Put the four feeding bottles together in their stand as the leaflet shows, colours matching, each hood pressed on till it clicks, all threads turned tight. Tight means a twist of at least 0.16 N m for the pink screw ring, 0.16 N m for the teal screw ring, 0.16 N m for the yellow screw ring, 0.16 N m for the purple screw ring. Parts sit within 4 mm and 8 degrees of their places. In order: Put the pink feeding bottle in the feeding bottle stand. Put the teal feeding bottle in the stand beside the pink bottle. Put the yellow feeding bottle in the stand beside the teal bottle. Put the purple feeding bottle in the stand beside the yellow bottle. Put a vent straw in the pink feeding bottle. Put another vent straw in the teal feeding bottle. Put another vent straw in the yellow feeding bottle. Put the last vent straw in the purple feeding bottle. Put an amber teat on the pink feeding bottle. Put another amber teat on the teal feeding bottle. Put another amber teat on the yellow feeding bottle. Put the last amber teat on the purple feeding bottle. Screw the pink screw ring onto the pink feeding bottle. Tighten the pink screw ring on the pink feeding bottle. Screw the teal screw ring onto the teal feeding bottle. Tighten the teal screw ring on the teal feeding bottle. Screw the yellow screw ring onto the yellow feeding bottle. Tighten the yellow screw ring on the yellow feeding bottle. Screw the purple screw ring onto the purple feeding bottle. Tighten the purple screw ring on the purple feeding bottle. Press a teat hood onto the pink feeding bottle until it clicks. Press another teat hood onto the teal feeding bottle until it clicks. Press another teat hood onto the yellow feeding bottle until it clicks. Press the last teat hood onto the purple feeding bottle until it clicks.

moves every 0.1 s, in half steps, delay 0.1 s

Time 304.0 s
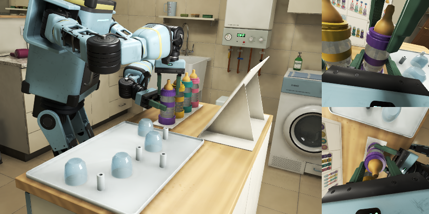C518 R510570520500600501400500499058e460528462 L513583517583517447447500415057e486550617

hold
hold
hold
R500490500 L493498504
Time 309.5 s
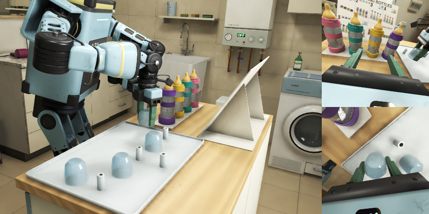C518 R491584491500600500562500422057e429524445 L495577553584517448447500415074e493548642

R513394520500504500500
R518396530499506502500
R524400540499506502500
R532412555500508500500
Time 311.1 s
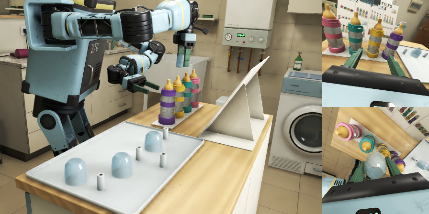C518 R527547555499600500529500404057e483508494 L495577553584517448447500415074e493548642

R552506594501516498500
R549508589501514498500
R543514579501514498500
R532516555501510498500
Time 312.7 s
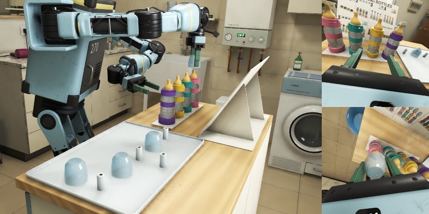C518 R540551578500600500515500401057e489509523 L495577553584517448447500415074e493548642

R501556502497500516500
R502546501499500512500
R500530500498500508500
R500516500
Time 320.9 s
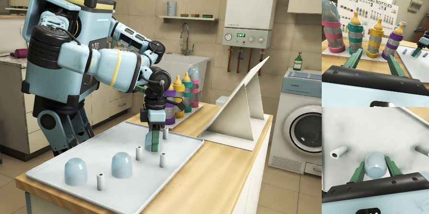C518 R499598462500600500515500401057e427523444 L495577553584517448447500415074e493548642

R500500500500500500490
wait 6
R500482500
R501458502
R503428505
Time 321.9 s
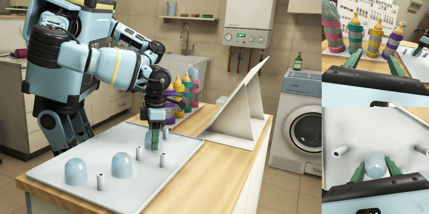C518 R499594462500600500515500401057e426522443 L495577553584517448447500415074e493548642

R505406510
R508398521
R512400531
R516406544
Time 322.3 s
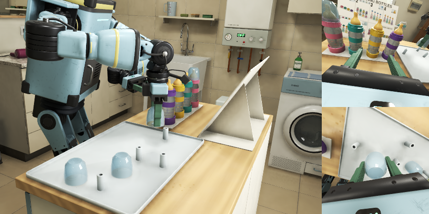C518 R500573466500600500515500401057e427517443 L495577553584517448447500415074e493548642

R520414558e538478511
R525426572500500500500
R528438583
R529454592
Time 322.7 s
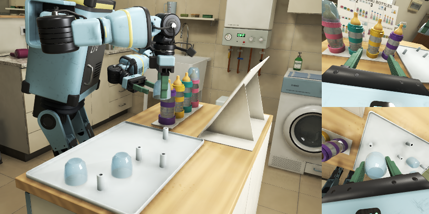C518 R505557481500600500515500401057e437514447 L495577553584517448447500415074e493548642

R532466597
R533478599e572488540
R533484601
R534486604
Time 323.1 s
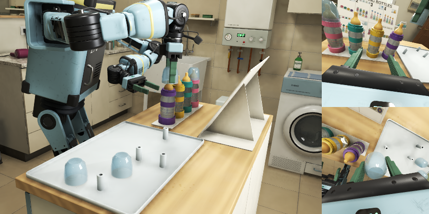C518 R512551502500600499515499401057e453511455 L495577553584517448447500415074e493548642

R533488601
R533488601
R533486601e564486567
R533486601e560484572
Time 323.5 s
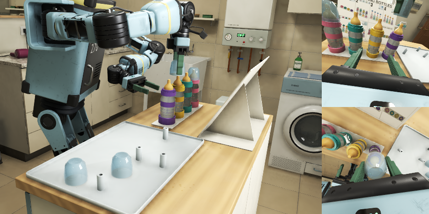C518 R519548524499600499515500401057e468510469 L495577553584517448447500415074e493548642

R533490601501500498500e557488577
R532494603e553492582
R533498601e546494584
R529506594e539498580
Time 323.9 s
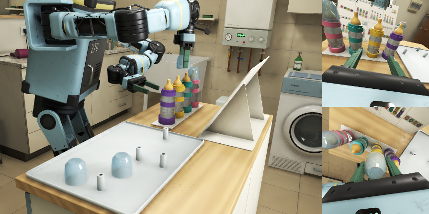C518 R527547549500600499515500401057e480508487 L495577553584517448447500415074e493548642

R524514580e529502571
R516522551
R507520525
R502516507
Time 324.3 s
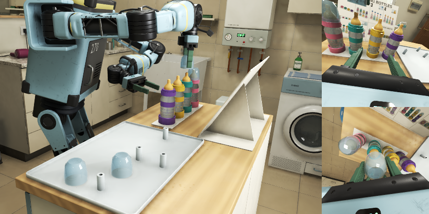C518 R530550559500600499515499401057e484509498 L495577554584517448447500415074e493548642

hold
hold
hold
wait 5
R502524501498500508500
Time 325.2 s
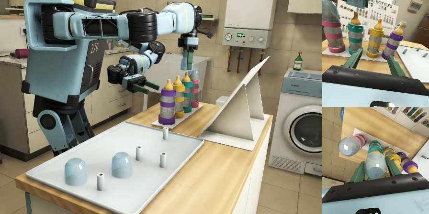C518 R530551559500600500515500401057e484509498 L495577553584517448447500415074e493548642

R504550501497500516500
R504558501497500516500
R504546501497500512500
R500530500498500508500
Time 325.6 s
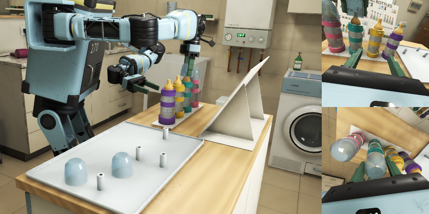C518 R531560559490600498515500401057e486515503 L495577554584517448447500415074e493548642

R498516499
R496506499501500498500
R492504498499500496500
R492506498501500490500
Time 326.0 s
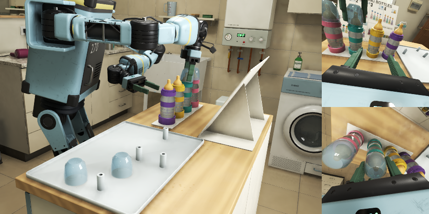C518 R530564559489599497515499401057e486516502 L495577553584517448447500415074e493548642

R498508499502500486500
R500512500502500486500
R501516502503500490500
R502524501502500494500e498506491
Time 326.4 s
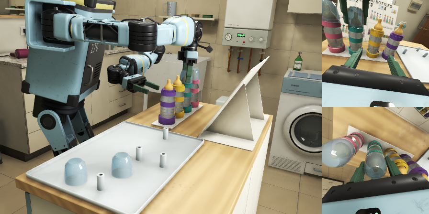C518 R530565559499600499515499401057e484517498 L495577553584517448447500415074e493548642

R502534501
R501534498
R501532498
R501522498
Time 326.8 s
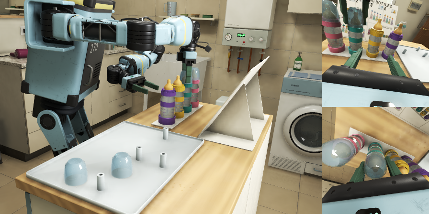C518 R530565559501600499515499401057e484516497 L495577554584517448447500415074e493548642

R500510500
R500500500
R500492500
R500490500
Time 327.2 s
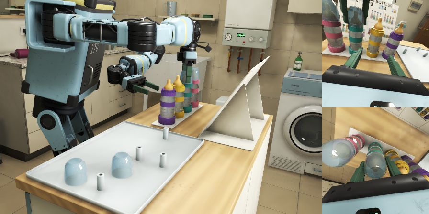C518 R530565559500600499515499401057e484516497 L495577554584517448447500415074e494548642

hold
hold
hold
hold
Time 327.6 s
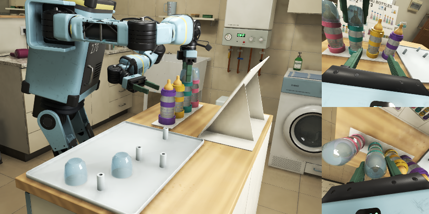C518 R530564559500600499515499401057e484516497 L495577553584517448447500415074e494548642

R500504500
R500508500
R500508500
R500504500500500500515
hold
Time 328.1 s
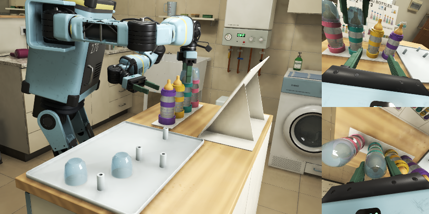C518 R530565559500600499515499401057e484516497 L495577553584517448447500415074e494548642

hold
hold
R500498500
R500482500
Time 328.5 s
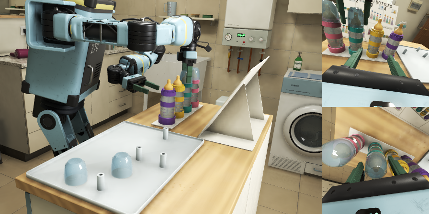C518 R530565559500600499515499401072e484516497 L495577553584517448447500415074e494548642

R500462500
R500442500
R500432494
R490442470e491466474
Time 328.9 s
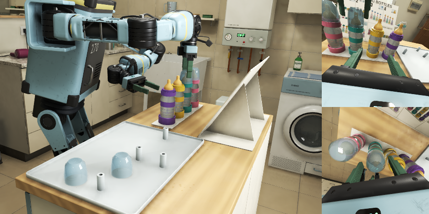C518 R530555559501600499515499401072e484511497 L495577553584517448447500415074e494548642

R478460441499500502503e478476446
R468478418
R466488404
R463500399
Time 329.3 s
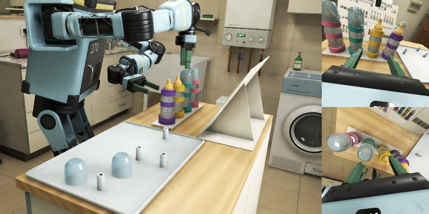C518 R525548545500600499515499401075e478508483 L495577553584517448447500415074e494548642

R463504399
R461508399
R461508399e433504424
R463508399e429502429
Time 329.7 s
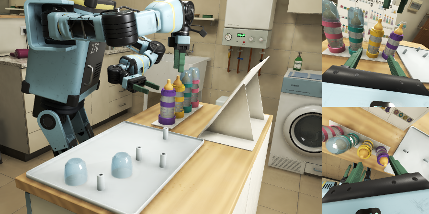C518 R517549523500600499515499401075e464510465 L495577553584517448447500415074e493548642

R463508399e427504435
R463512399e424508440
R463510399e422506448
R463508399e420504454
